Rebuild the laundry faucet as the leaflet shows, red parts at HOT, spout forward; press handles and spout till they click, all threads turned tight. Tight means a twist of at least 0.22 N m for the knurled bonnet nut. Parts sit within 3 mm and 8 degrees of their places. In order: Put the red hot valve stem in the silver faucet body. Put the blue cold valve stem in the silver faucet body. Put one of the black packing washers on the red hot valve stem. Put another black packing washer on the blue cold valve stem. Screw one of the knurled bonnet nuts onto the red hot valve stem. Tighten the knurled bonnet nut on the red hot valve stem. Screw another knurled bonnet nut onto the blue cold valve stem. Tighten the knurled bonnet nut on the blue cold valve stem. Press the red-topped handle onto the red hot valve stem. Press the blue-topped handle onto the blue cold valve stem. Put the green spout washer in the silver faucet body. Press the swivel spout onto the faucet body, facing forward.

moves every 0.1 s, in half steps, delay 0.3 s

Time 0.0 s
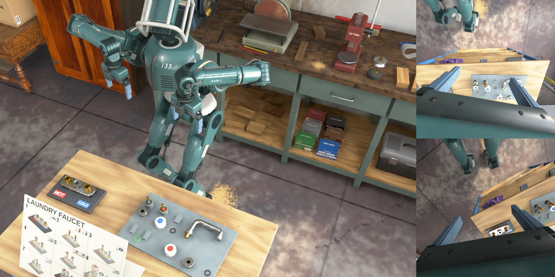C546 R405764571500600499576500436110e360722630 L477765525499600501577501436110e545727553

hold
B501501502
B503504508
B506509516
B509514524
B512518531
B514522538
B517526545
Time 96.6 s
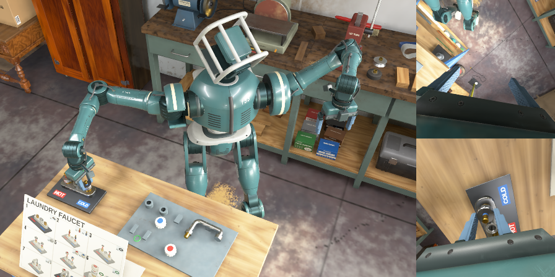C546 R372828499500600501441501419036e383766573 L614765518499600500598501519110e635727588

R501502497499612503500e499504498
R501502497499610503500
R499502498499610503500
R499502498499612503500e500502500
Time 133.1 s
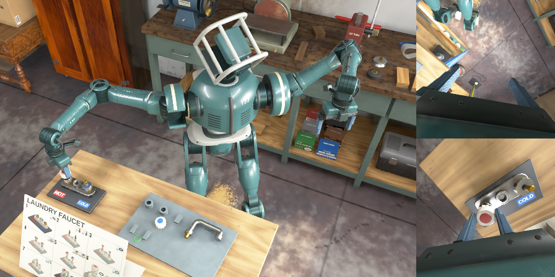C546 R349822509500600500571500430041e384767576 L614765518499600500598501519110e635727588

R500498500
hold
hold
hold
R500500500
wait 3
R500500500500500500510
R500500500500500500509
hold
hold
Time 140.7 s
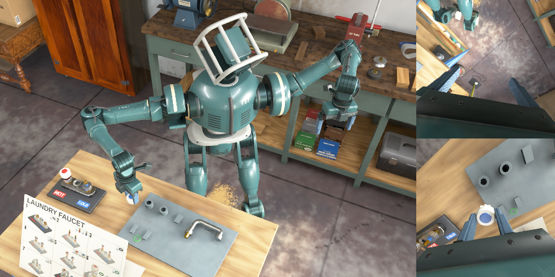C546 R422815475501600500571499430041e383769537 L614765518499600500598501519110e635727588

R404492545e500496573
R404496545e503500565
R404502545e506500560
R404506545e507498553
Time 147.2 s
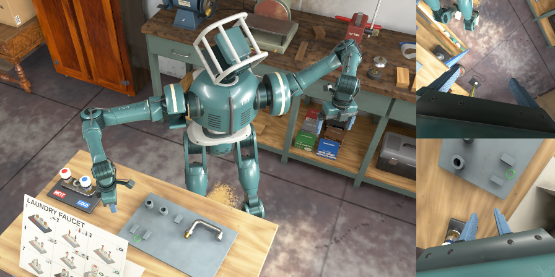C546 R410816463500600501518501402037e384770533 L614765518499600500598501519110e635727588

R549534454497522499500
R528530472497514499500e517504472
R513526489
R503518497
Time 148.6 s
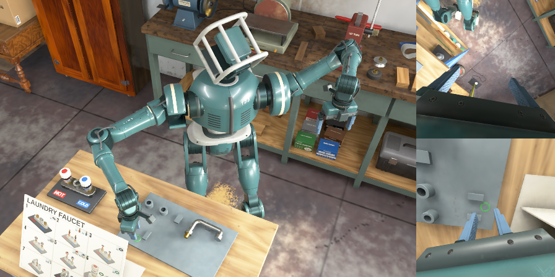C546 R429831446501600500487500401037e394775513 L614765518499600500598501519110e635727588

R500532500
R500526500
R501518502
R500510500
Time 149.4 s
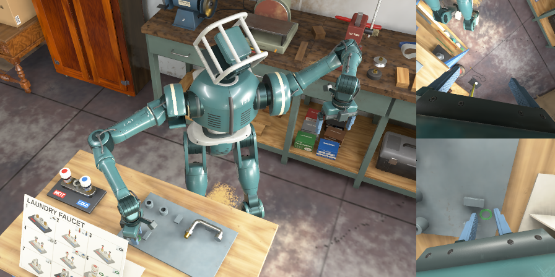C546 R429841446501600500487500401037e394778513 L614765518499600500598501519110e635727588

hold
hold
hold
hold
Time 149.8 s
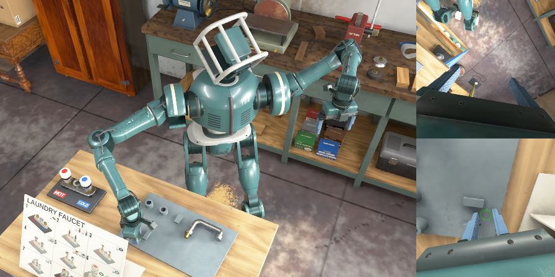C546 R429842446501600500487500401027e394778513 L614765518499600500598501519110e635727588

hold
hold
R501494502500504500500
R500486504500510500537
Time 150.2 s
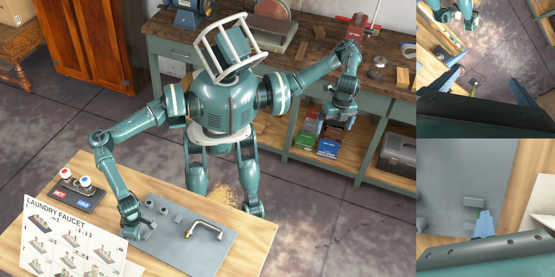C546 R429841446501600500487500401000e394778513 L614765518499600500598501519110e635727588

R500482506500518500500
R502486510500522500500
R503492507500520500500
R500494506500516500500
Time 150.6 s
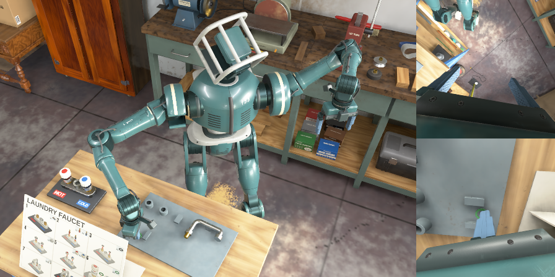C546 R429840447501600500482500402002e394778513 L614765518499600500598501519110e635727588

R500496504500510500500
R499496503500506500500
R501498502
hold
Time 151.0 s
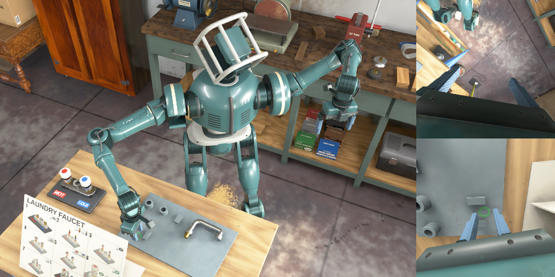C546 R429838448501600500469500405037e393777514 L614765518499600500598501519110e635727588

hold
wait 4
R500510500
R501518502
R501520502
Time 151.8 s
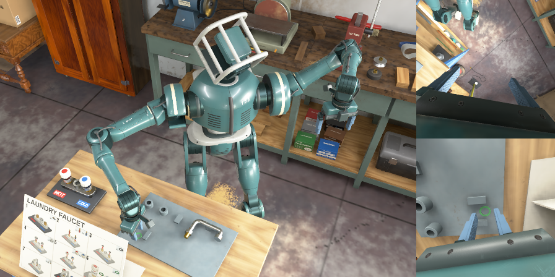C546 R429837449501600500468500405037e393777515 L614765518499600500598501519110e635727588

R501516502
R500512500
R500508500
hold
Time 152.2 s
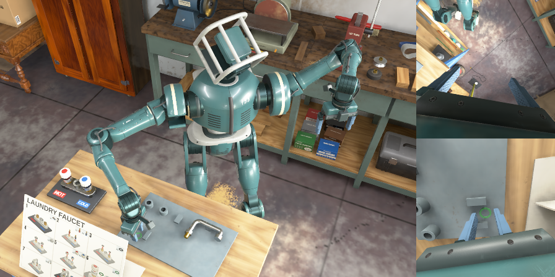C546 R430840449501600500468500405037e393777515 L614765518499600500598501519110e635727588

R500502500500500500463
hold
hold
hold
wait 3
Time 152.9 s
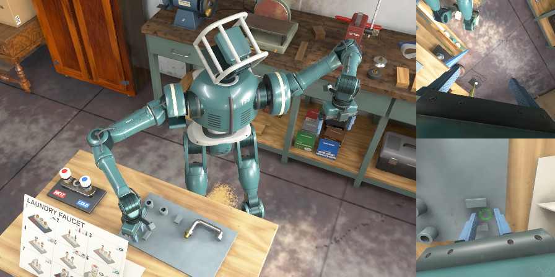C546 R430842449501600500468500405037e393778515 L614765518499600500598501519110e635727588

hold
hold
hold
R501484502
R501462502
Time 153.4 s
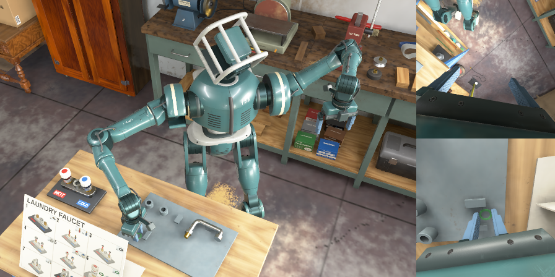C546 R430842449501600500468500405027e393778514 L614765518499600500598501519110e635727588

R494438502500498500500
R486430509500496500500
R467434525500492500500
R445446542500486500500
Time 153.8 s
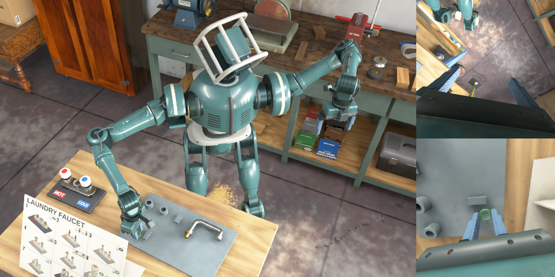C546 R430837449501600500468500405027e393777515 L614765518499600500598501519110e635727588

R429458557500482500500
R420466565500480500500
R416468566502480499500
R415470569503480501500
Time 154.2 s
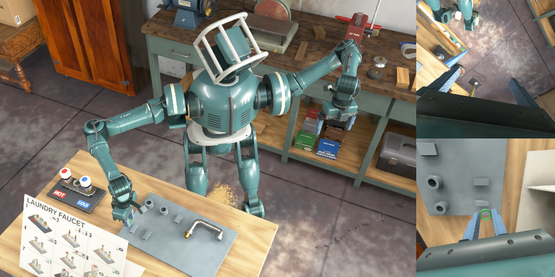C546 R421824456501600499475500403027e389773522 L614765518499600500598501519110e635727588

R415470569503478501500
R415474569500478500500e489488583
R414478567500478500500e494494581
R415482569500478500500e499494577
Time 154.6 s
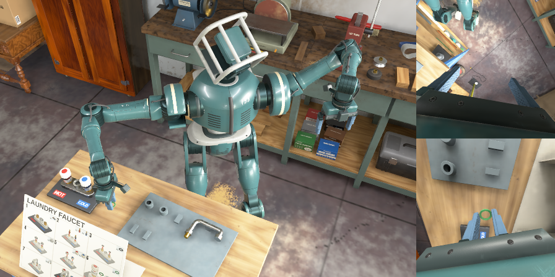C546 R403817470500600500490500400027e382768540 L614765518499600500598501519110e635727588

R413488569502478499500e503490571
R413492569502480499500e506492568
R413494569500478500500e509496563
R415498569501478502500
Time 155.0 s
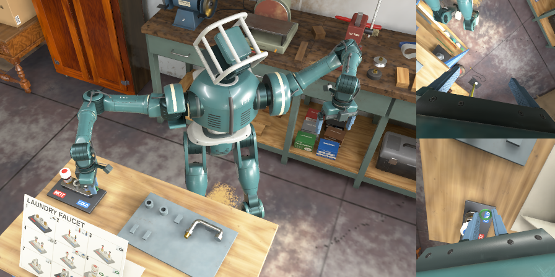C546 R385813485501600499507499400027e381766558 L614765518499600500598501519110e635727588

R428508557501482502500
R446520544500486500500
R469528525500492500500
R488530509
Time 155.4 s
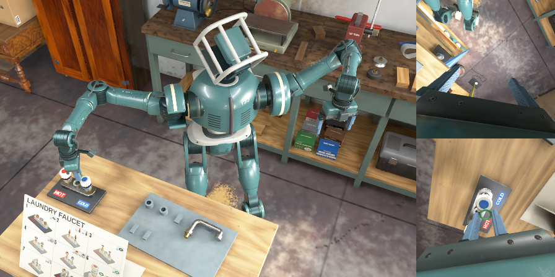C546 R366812499500600500522500402027e383765571 L614765518499600500598501519110e635727588

R498524501
R502514499
R500506500
R500502500
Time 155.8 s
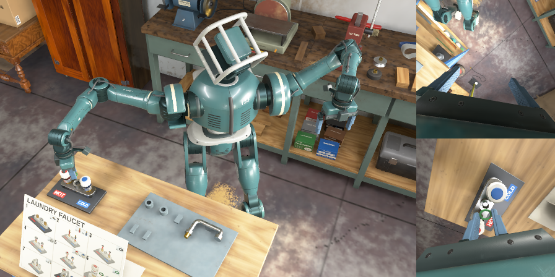C546 R361818504501600500527500404027e384764575 L614765518499600500598501519110e635727588

hold
hold
hold
R500508500
R499518503
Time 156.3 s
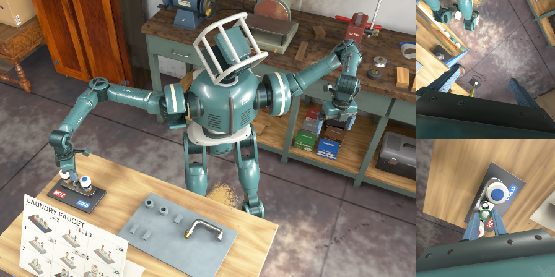C546 R361819504500600500527500404027e384764575 L614765518499600500598501519110e635727588

R499524503
R500526500e499506498
R500526500e499508496
R500526500e499506496
R500524500e499502496
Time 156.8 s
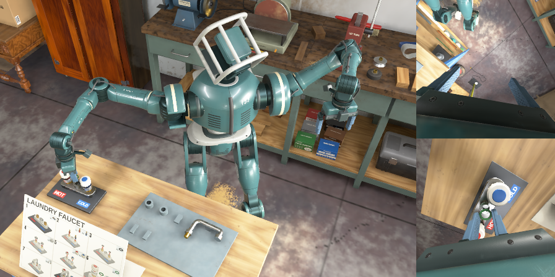C546 R360822504500600500527500404027e384764576 L614765518499600500598501519110e635727588

R500520500e499502496
R500514500e499500496
R500510500e499500498
Re499500498
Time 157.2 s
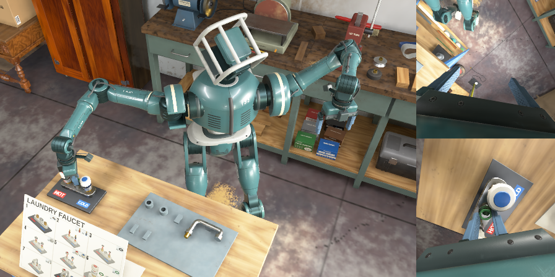C546 R361828504500600500527500404027e384765575 L614765518499600500598501519110e635727588

hold
hold
hold
R500500500500500500510
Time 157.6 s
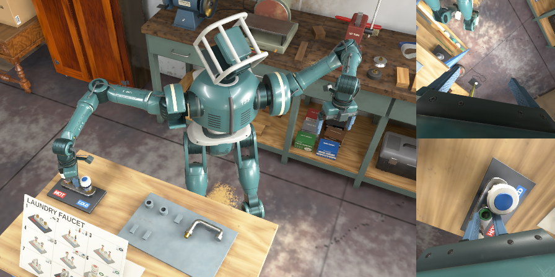C546 R361830504500600500527500404027e384765575 L614765518499600500598501519110e635727588

R500500500500500500507
hold
hold
hold
hold
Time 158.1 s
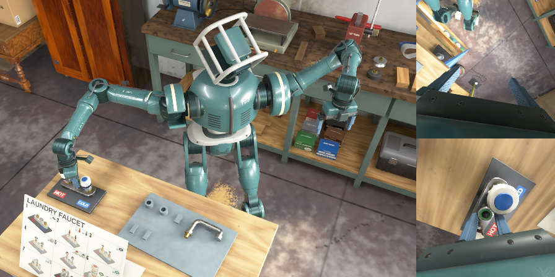C546 R361830504500600500527500404035e384765575 L614765518499600500598501519110e635727588

R500482500
R500462500
R500436500e501498502
R506418498e500500500
R527428492501504502500
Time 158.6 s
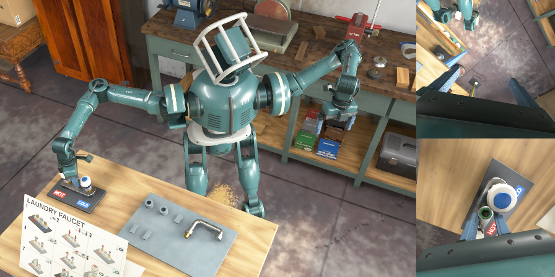C546 R360828504500600500527500404034e384765575 L614765518499600500598501519110e635727588

R551450483501508502500
R576476474501512502500
R593494469500516504500
R601504466500516504500e494504479
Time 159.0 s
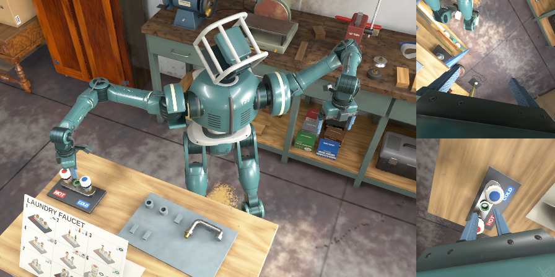C546 R364813503499600500525500403034e384765576 L614765518499600500598501519110e635727588

R602504466500516504500e492506467
R602504466500516504500e491508452
R601506468499518503500
R601510468501518502500
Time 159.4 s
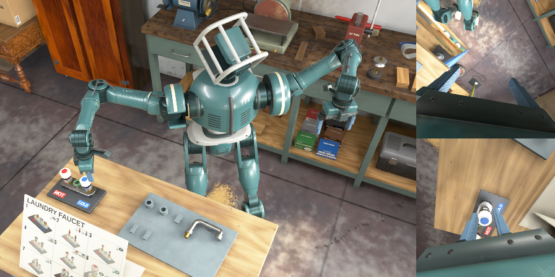C546 R384811496497600500514500401034e383764572 L614765518499600500598501519110e635727588

R601512466501516504500
R601512466501516504500
R599512467499516503500
R599514467499518503500
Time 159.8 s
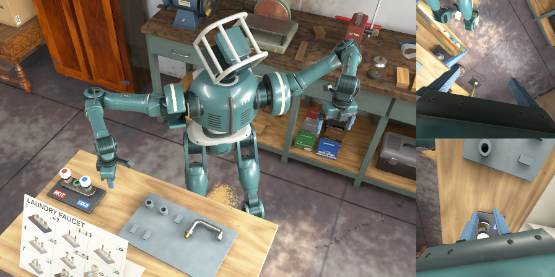C546 R406813489494600501502501400034e381765561 L614765518499600500598501519110e635727588

R601514468501518504500
R601514466501516504500
R601514466500516504500
R601514466500516504500
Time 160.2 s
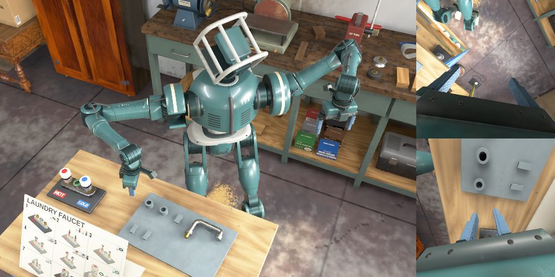C546 R427815482491600502489501401034e382768541 L614765518499600500598501519110e635727588

R601512468501516502500e560514398
R601512468501518502500e570510403
R599512467500518504500e574514412
R601514468500516504500e580504418
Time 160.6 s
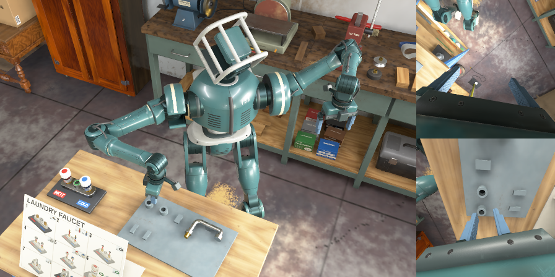C546 R449818475488599504478501402034e391774517 L614765518499600500598501519110e635727588

R601514468501516502500e587482424
R601514468501516502500e590476432
R599512467500516504500
R587512471499514503500
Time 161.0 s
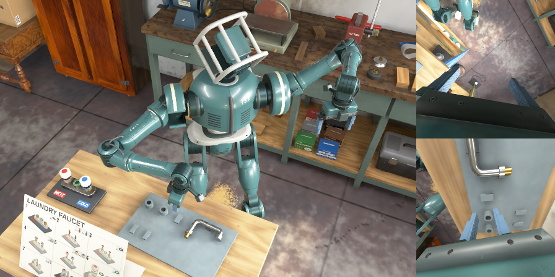C546 R471821468486599506466501406034e407775497 L614765518499600500598501519110e635727588

R571516479501510502500e570498469
R543522488500506500500e542494482
R519524493e517492494
R504520499
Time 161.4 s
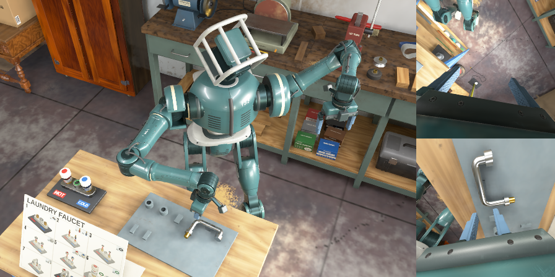C546 R490824462484598509455500411034e427773484 L614765518499600500598501519110e634728588

R500510500
R498508501500500500500
hold
hold
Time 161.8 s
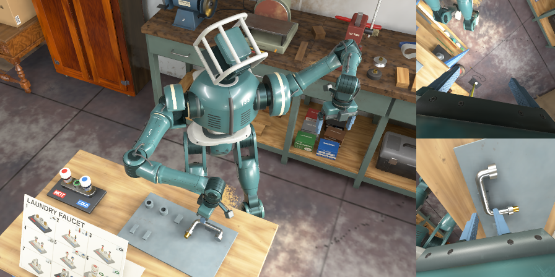C546 R494828461484598509454500411034e433772482 L614765518499600500598501519110e635727588

hold
R500500500
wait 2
R500516500500502500500
R497530499
R496538500500502500500
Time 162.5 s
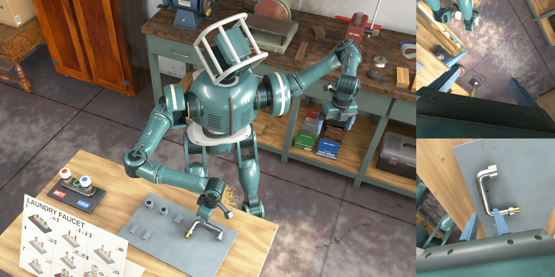C546 R494828461484598509454500411034e433772482 L614765518499600500598501519110e635727588

R494536502
R495534504
R496528501
R496520501
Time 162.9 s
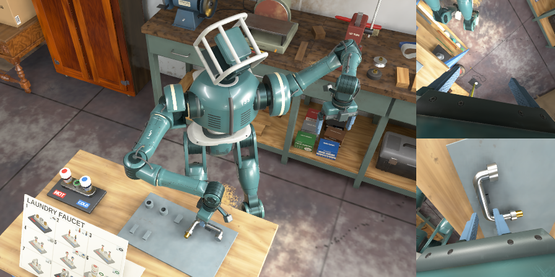C546 R494834461484598509452500412034e432775482 L614765518499600500598501519110e635727588

R498512501
hold
hold
R500500500500500500466
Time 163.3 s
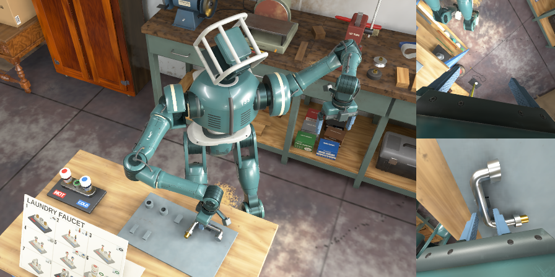C546 R493840461484598509452500412034e432777483 L614765518499600500598501519110e635727588

hold
hold
hold
hold
hold
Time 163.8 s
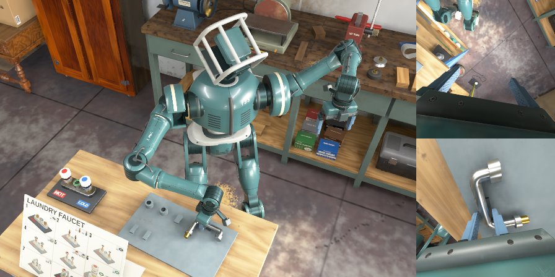C546 R493840461484598509452500412025e432778483 L614765518499600500598501519110e635727588

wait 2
R500482500
R500460500
R497432499500502500500
R491416504503506497500
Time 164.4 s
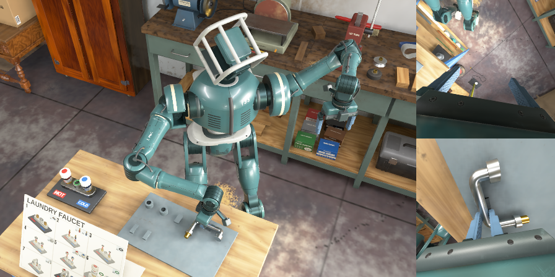C546 R493840461484598509452500412017e432778483 L614765518499600500598501519110e635727588

R473420508512514491500
R456434514522524485500
R442448517529532481500
R434452518531538475500
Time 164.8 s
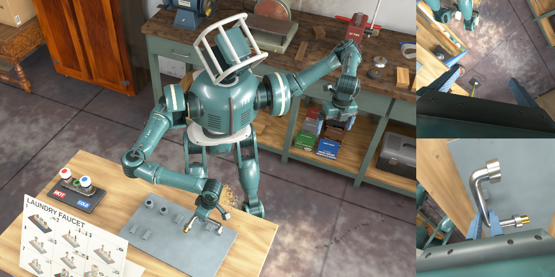C546 R492828462485598510451502413017e430772483 L614765518499600500598501519110e635727588

R432456519532540471500
R434456518529540470500
R434456517527540469500
R435454514523540466500
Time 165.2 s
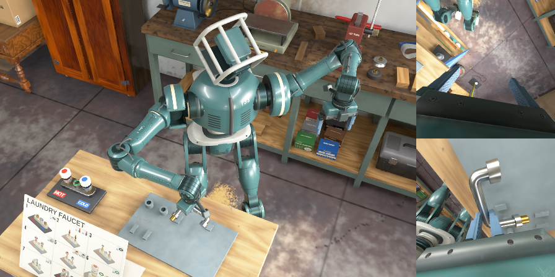C546 R481815465503595530435525428017e416771490 L614765518499600500598501519110e635727588

R435454514521538464500
R436454511518538463500
R435456510516540462500
R433458508512540459500
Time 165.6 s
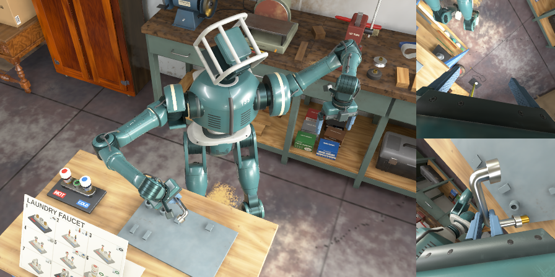C546 R467806469537583542428554457017e400772504 L614765518499600500598501519110e635727588

R432464506510540458500
R434472506508540459500
R433478504503538458500
R430482503499538458500
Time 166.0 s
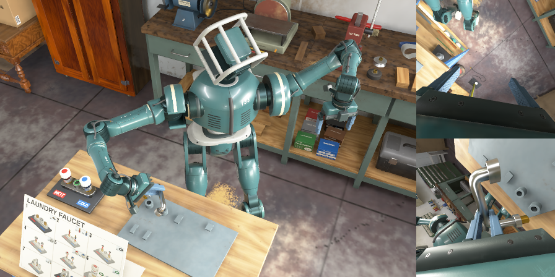C546 R452796471570563535438577484017e388772522 L614765518499600500598501519110e635727588

R429486503497540458500
R428488502495540459500
R432490502492536462500
R439492502490532467500
